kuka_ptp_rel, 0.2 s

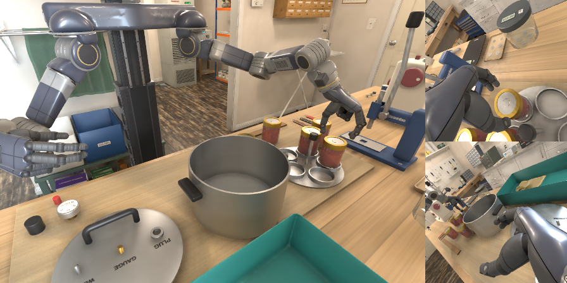R joints 67 49 -37 76 107 -99 11, 455 -301 204, -25 91 -34, 96 27 0, 80, tips 15 -1 124, 24 94 125, 6 95 125, -10 40 66, -21 39 60. L joints 37 78 -64 59 36 -81 50, 678 362 140, 0 1 -100, -81 -59 -1, 62, tips 15 -7 124, 23 -85 125, 6 -84 125, -10 -43 56, -22 -42 51. Torso joints 589. Base. Camera 966 -279 450, -72 48 -50, 55 83 0

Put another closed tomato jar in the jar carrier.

R: PTP_REL {A1 0.07, A2 -0.10, A3 -0.01, A4 0.26, A5 -0.03, A6 0.02, A7 0.10}
R: GRIP(80.0)
L: PTP_REL {A1 7.38, A2 0.07, A3 1.12, A4 5.94, A5 6.81, A6 1.69, A7 -11.82}
L: GRIP(74.1)
L: SET_thumb({thumb_x 0.1, thumb_y 3.9, thumb_z 0.0})
L: SET_index({index_x 0.0, index_y -4.3, index_z 0.0})
L: SET_middle({middle_x -0.1, middle_y -5.4, middle_z 0.0})
L: SET_ring({ring_x 0.4, ring_y 1.5, ring_z 4.8})
L: SET_little({little_x -0.3, little_y 1.2, little_z 3.7})
